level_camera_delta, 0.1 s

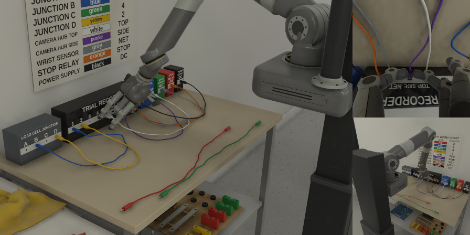R -183 707 1656, -43 87 22, -55 -6 -83, 9, tips 0 -19 159, 30 95 176, 0 13 161, -30 94 176. Base. Camera 761, 1 40 92, 100 -3 0

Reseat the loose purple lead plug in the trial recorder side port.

R498502502500500500491t500510494i500500500m500484491r500500500 B500500500
